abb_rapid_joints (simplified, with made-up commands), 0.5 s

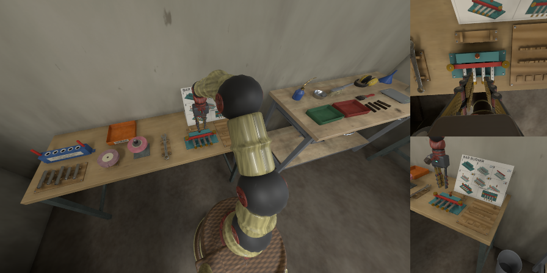R joints 4 16 26 81 0 57 2, 644 -41 164, -1 0 -100, -10 -100 0, 26. Torso joints 213. Camera 49 164 841, 58 -23 -78, -36 -93 0
MoveAbsJ [3.9,16.2,26.2,81.1,-0.2,56.6,1.9], v10, fine, tool0;
g_MoveTo 25.9;
Set_torso [213.2];

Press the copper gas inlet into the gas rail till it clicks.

Stop;
